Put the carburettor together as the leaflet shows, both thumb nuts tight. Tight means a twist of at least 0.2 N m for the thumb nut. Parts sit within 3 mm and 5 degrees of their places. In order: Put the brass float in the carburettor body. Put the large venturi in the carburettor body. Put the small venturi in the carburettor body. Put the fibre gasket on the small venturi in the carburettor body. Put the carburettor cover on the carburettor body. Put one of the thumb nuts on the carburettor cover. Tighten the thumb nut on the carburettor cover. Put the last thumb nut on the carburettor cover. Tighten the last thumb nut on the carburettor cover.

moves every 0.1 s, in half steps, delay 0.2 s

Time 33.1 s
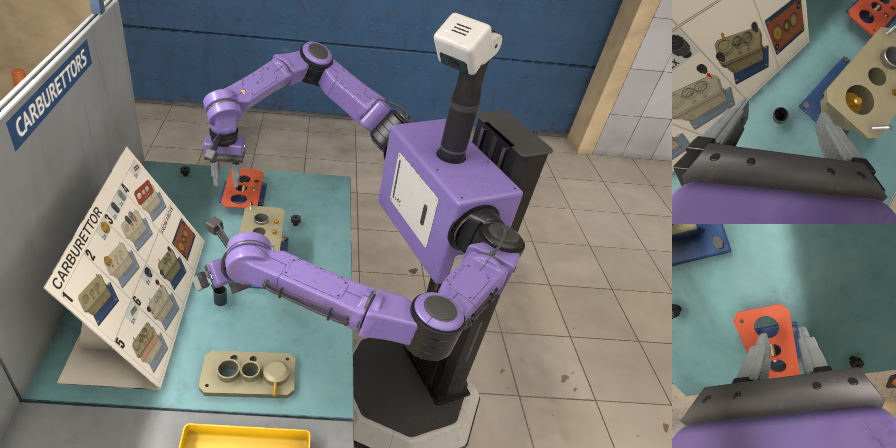C539 R446717541500600501400500501040e496659608 L457713454465577553584500555094e556680400

L500498500500500500465
hold
L500500500
hold
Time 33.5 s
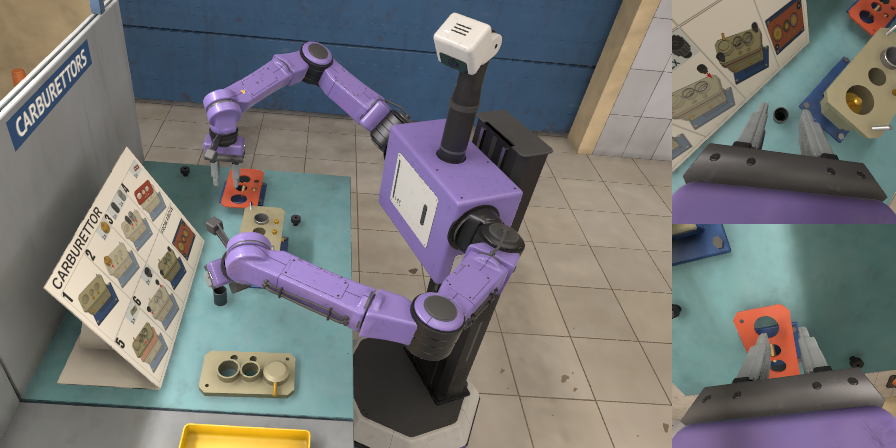C539 R446717541500600501400500501040e496659608 L457713454465577553584500555044e556680400

hold
L494514508
L490528515
L486542520503500500500
L487544518
L492540514
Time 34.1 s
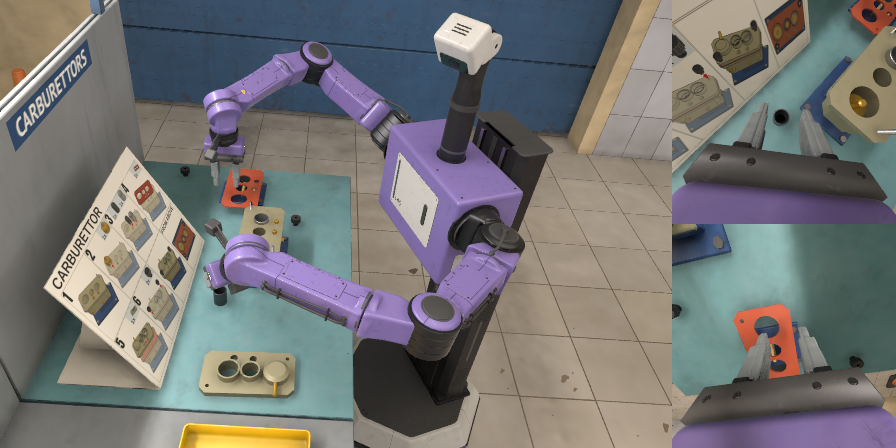C539 R446717541500600501400500501040e496659608 L455717456465577554584500555044e554682401

L494534508
L498530506
L499526502
L499516502
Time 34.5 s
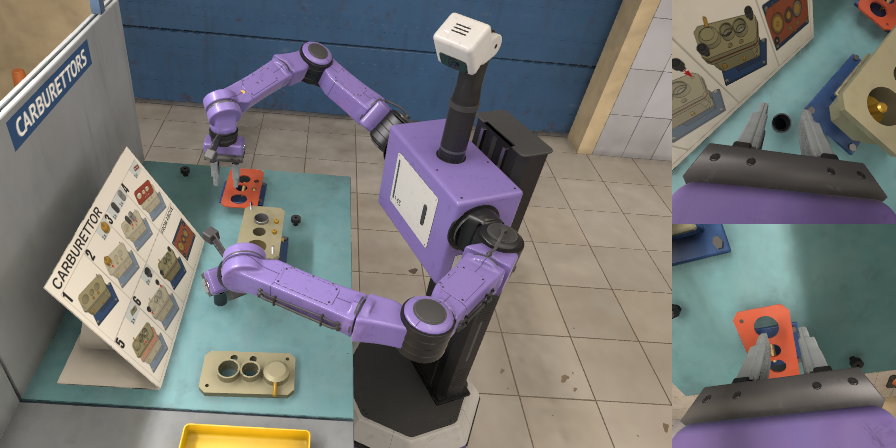C539 R446717541500600501400500501040e496659608 L454723457465576554584499555044e553685402

L500508500
hold
hold
hold
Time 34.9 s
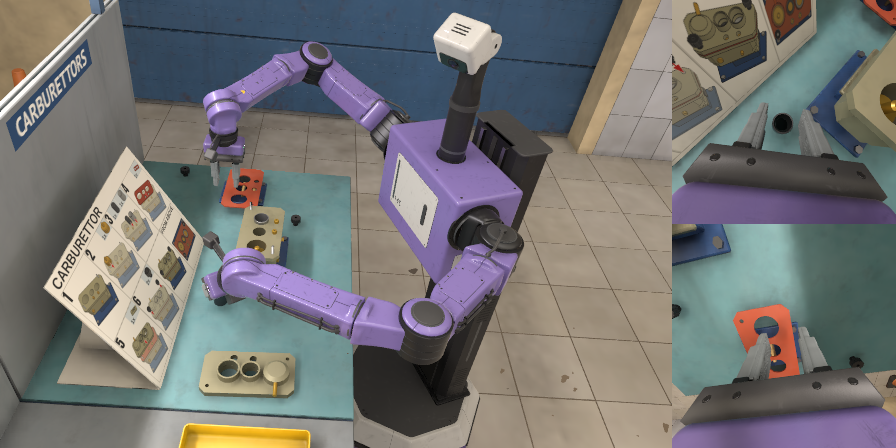C539 R446717541500600501400500501040e496659608 L454725458465576554584499555044e553686402

L500500500500500500476
hold
hold
hold
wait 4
